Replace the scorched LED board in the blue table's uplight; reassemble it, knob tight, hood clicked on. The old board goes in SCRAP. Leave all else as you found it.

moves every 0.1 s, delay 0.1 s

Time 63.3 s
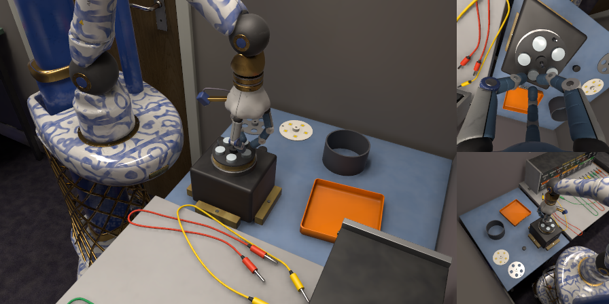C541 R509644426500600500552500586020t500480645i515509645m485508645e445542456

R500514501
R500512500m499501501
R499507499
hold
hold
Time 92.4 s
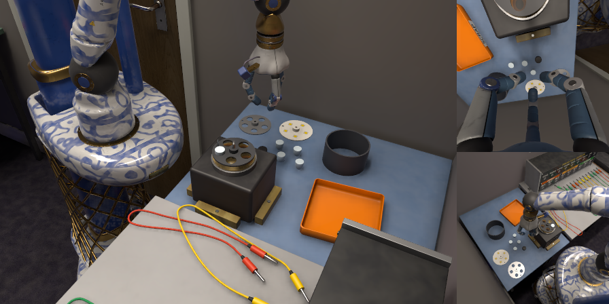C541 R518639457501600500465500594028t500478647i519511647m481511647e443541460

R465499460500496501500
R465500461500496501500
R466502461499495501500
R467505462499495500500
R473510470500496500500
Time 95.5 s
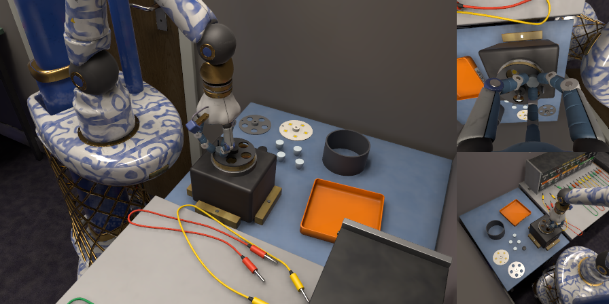C541 R494648428501600499454501589018t500483646i515509647m485509647e432539458

R510471518
R517478531
R523489542
R526497546
R526500547
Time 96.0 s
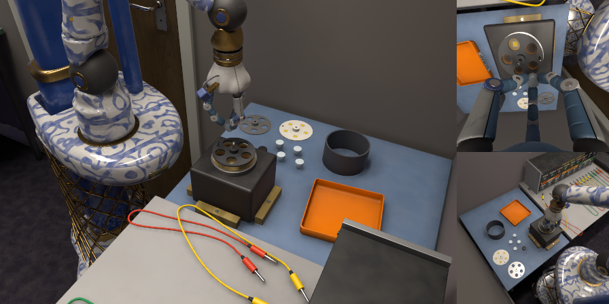C541 R502637443501600499454501589018t500483646i515509647m485509647e432539462

R526501547
R526503548
R525509546e525507506
R523517543
R521528538
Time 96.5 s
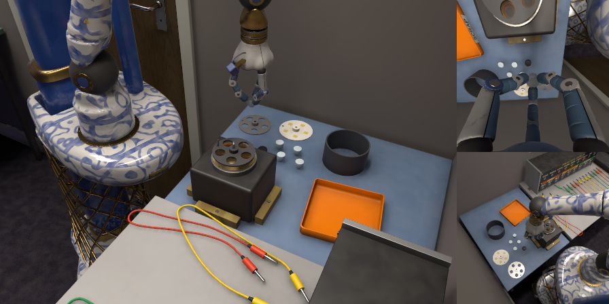C541 R515640468500600499454501589018t500483646i515509647m485509647e444542464

R518537531
R513545523
R508549515
R504553508500499499500
R501554503
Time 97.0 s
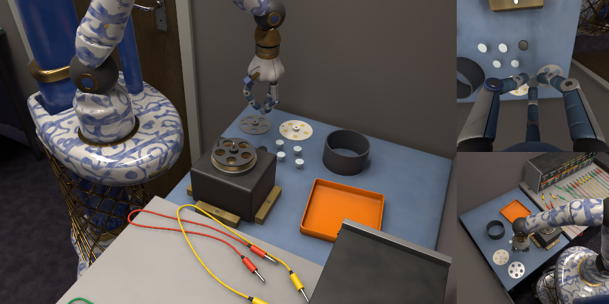C541 R522662482500600500454500589018t500483646i515509647m485509647e463550466

R500548500
R500538499
R499525499
R499515499
R499507499
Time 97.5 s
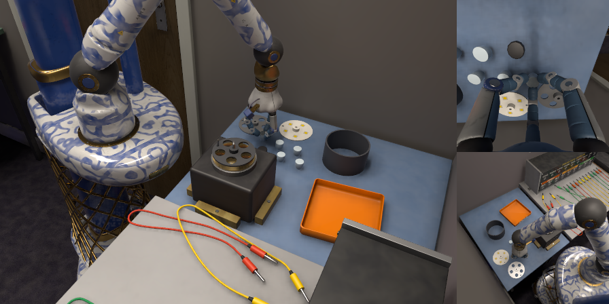C541 R523682482500600500453501588018t500483646i515509647m485509647e473558467

hold
hold
R500500500
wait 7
Rt500504498i494497497m505496497
Rt500501499i498499499m502499499
Rt500499500i501500500m499500500
Rt500499500i501501500m499501500
Rt500498500i502501500m498501500
Rt500498500i502501500m498501500
Rt500497500i502501500m498501500
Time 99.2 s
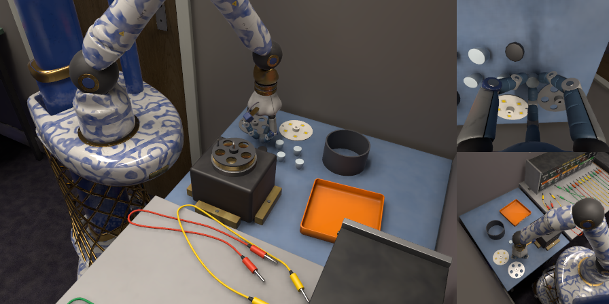C541 R523683482501600500453501588024t500480646i517510647m483510647e473558467

Rt500498500i502501500m498501500
R500498500i502501500
R500493500m499501500
R500488500
R500486500
R500488500
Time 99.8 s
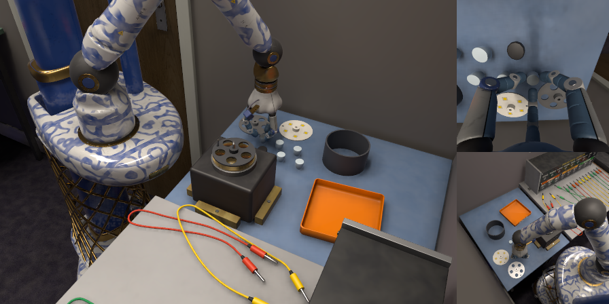C541 R523680482501600500453501588028t500478646i519511647m481511647e471556467

R500492500
hold
hold
hold
Rt500496502i503502501m497502501
Rt500480506i517510505m483510505
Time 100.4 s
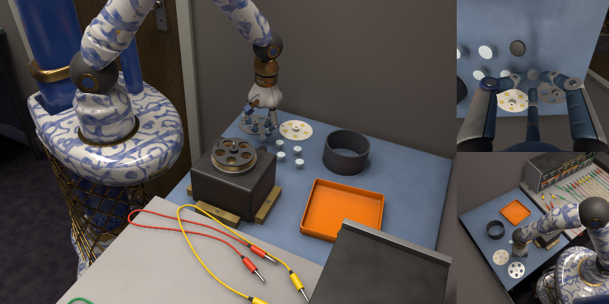C541 R523677482501600500453501588029t500478646i520511647m480511647e470555466

Rt500460505i535520504m465520504
Rt500451500i545526500m455526500
Rt500458494i537521495m463521495
Rt500477494
hold
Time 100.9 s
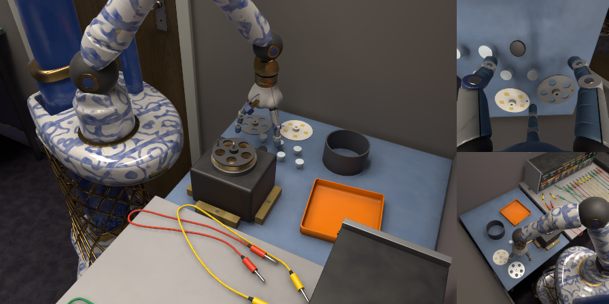C541 R523677482501600500453501588141t500420647i568539648m432539648e470555466

hold
Rt500499500
hold
Rt500501500i499500500m501500500
R500496500500503500500t500510500i494497500m506497500
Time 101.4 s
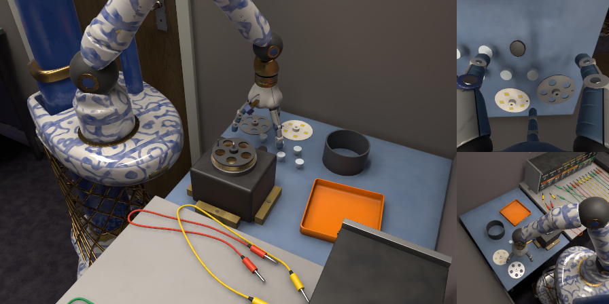C541 R523677482501600500453501588142t500418646i571541646m429541646e470555466

R500489500500506500500t500513500i490494500m510494500
R500479499500511500500t500511500i490494500m510494500
R500469499500517500500t500508500i490494500m510494500
R499463498500520500500t500506500i490494500m510494500
R498460496500520500500t500505500i490494500m510494500
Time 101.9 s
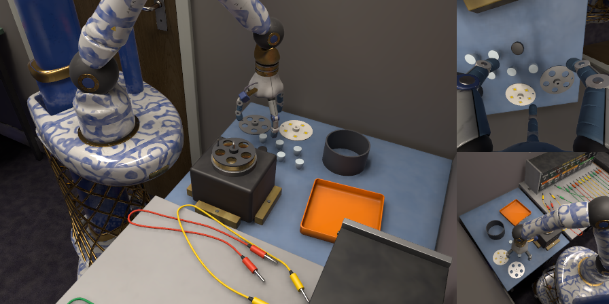C541 R522665482501600500475501597114t500434647i556532647m444532647e462550467

R497459492500520500500t500505500i490494500m510494500
R495459488500521500500t500506500i490494500m510494500
R493462482501521501500t500508500i490494500m510494500
R491468476500520501500t500508500i490494498m510494498
R489474470500520501500t500509500i490494494m510494494
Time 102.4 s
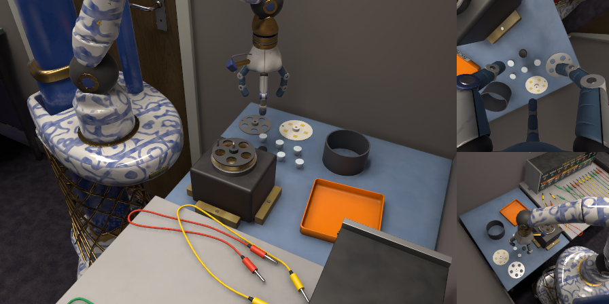C541 R519645474501600500513500599084t500444647i541523646m459523646e448543466

R486481466500520500500t500509500i489494490m510494490
R484488463500520500500t500508500i489494488m511494488
R484494461500520500500t500511494i490495491m510495491
R484498461500520501500t500512490i491495495m509495495
R484499461500521501500t500511488m507496498
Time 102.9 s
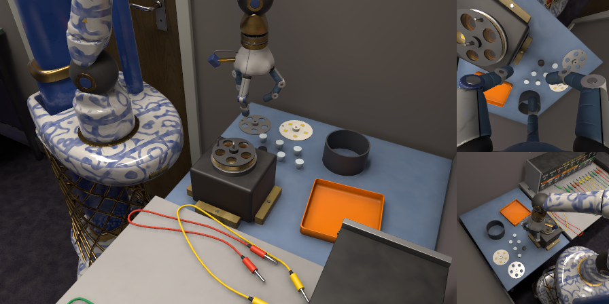C541 R512639454501600500548499588048t500461642i525514633m475514633e439540463

R484500461499521501500t500512491i496497500
R484500460499520500500t500509495
R484502461499520500500t500508498m501499500
R485505465500520500500t500505500
R489508473500517500500t500494503i497499499m502499500
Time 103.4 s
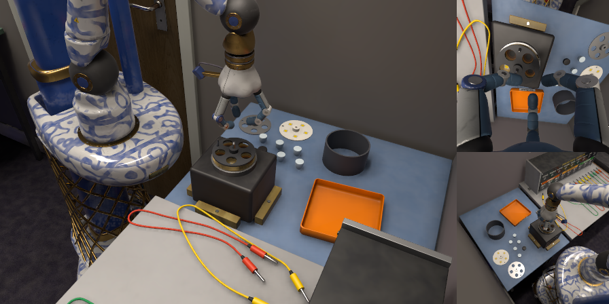C541 R503640434501600500577499564032t500475633i521511633m480512632e436540460

R493511483499513501500t500500499i495497497m505497498
R497509493499508501500t500503499i500501500m500500501
R499504498i502501501
Rm497502501
hold
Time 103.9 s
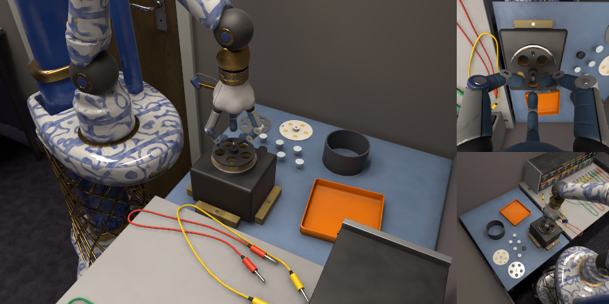C541 R501643429500600500585500553030t500476633i520511633m480511633e437540458

hold
R500504500
R500511500
R500517500
R500521500
R500519500
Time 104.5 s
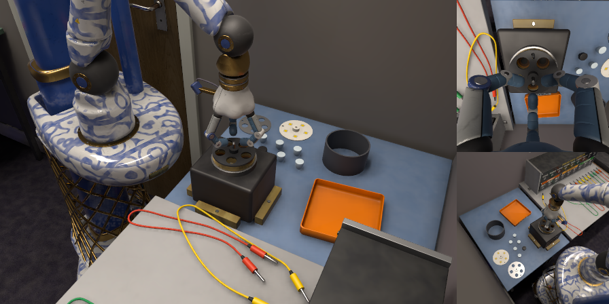C541 R502648429500600500585500553031t500477633i520511633m480512633e441541457

R500514500
R500508500
hold
hold
Rt500501500i499500500
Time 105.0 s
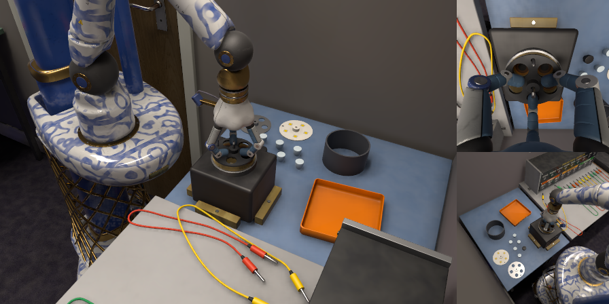C541 R502654429500600500585500553031t500477633i520511633m480512632e443542456

Rt500505500i496498500m504498500
hold
R500499500t500505500i496497500m504498500
Rt500504500i496497500m504497500
Rt500503500i496497500m504497500
Rt500504500i495498500m504497500
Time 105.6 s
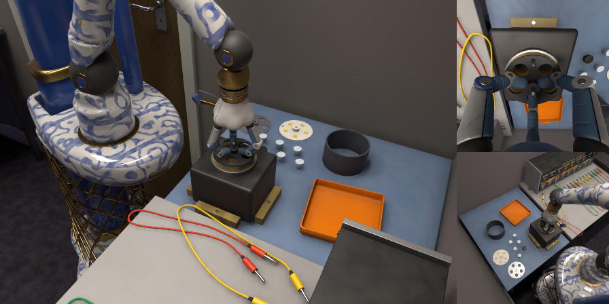C541 R502654429500600500585500553019t500483633i515508633m484509633e443542457

Rt500500498i498499498m502499498
Rt500502497i495498496m504498496
Rt500504496i493496494m507496494
hold
Rm506497497
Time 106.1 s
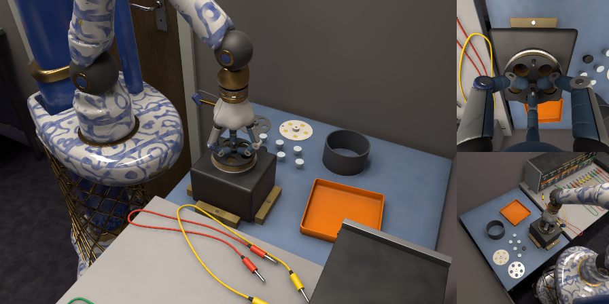C541 R502654429500600500585500553017t500484632i514508632m485508631e443542457

hold
Ri494497497
hold
hold
hold
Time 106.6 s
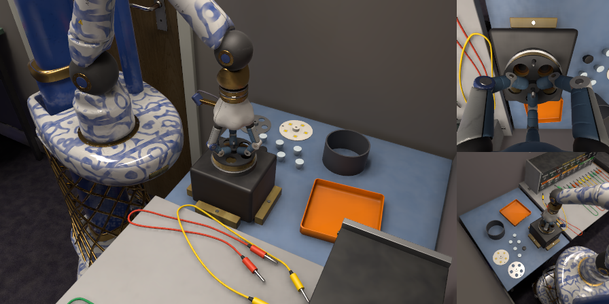C541 R502654429500600500585500553017t500484631i514508632m485508632e443542457

R499498500500498500500
R499497500500497500500
R499495500
R500494500500499500500
R500494500
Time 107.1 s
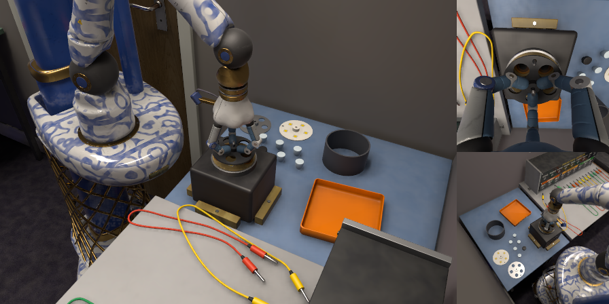C541 R501652430500600500583500556017t500484631i514508632m485508632e441541457

R500494500
R500493500
R500493500
R500494500
R500494499
